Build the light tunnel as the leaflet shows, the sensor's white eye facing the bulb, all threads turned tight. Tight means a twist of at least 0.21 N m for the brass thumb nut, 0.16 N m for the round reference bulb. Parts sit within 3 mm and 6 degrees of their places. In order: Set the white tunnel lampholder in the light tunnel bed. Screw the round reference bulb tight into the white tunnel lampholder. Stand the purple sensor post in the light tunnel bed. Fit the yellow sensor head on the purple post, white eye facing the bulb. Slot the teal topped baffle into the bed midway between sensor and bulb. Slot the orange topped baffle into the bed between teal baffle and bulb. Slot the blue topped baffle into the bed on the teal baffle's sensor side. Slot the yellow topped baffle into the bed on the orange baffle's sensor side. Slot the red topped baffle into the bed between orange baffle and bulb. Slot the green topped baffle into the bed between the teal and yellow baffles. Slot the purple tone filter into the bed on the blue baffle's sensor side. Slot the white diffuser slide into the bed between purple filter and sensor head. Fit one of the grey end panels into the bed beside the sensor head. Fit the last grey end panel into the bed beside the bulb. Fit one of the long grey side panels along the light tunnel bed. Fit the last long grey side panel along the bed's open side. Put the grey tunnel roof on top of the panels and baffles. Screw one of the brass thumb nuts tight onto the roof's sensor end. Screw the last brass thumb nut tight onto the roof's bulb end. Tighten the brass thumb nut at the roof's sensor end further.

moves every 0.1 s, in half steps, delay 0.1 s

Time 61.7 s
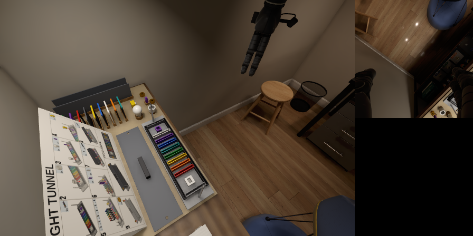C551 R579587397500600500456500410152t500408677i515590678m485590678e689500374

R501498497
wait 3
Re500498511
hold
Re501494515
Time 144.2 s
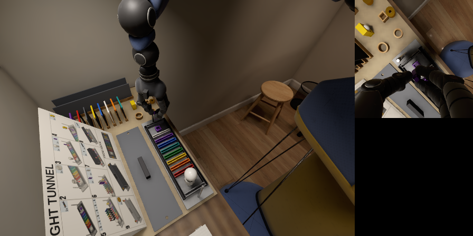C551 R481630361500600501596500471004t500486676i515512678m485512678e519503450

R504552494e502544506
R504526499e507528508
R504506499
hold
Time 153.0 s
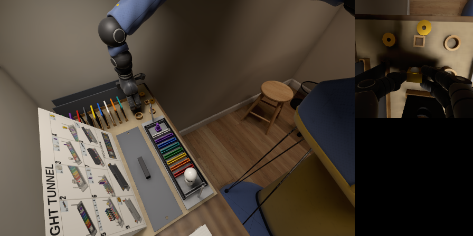C551 R448651398495599509547510412026t500476676i515524678m485524678e523515454

hold
R503480497e499488496
R504458494502500499500e500480500
R506428494e508474505
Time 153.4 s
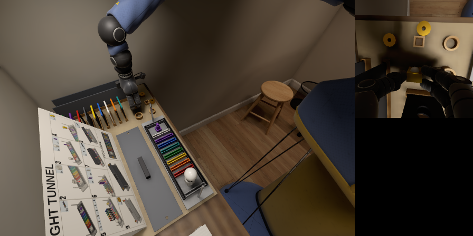C551 R448649398495599509547510412026t500475676i515524678m485524678e523514454

R509408495502502499500e514470510
R511388490502508499500e517462511
R515378482500516500500e513458506
R528388471500534500500
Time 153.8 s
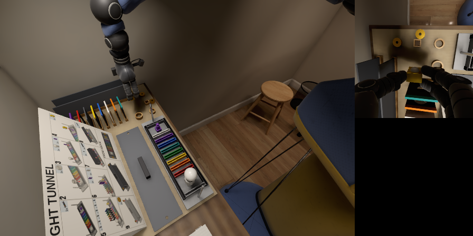C551 R450629396495599509544511411026t500475676i515524678m485524678e526507456

R540406458502552499500
R547442447501562497500e479452478
R549474442499566498500e471438466
R551490441499568498500e472436465
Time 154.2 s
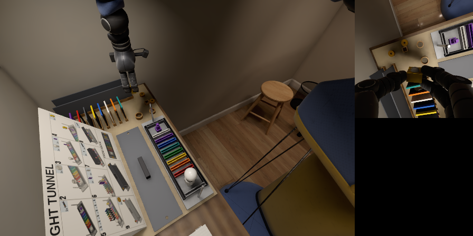C551 R458613387498599511507511401026t500475676i515524678m485524678e526498455

R554496444499568498500e477462472
R554496444499568498500e481488482
R554500444499568498500e483504487
R554504444498568501500e485510488
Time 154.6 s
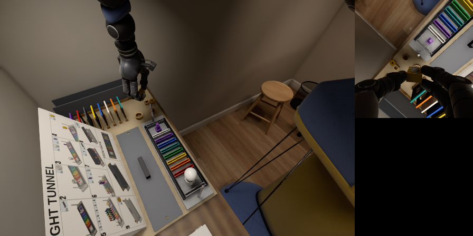C551 R469612375504599510458511410026t500475676i515524678m485524678e521489449

R552508443498566501500e486514490
R549524446497562499500e483522489
R542548453499556498500e479534490
R532566465500540500500e479542490
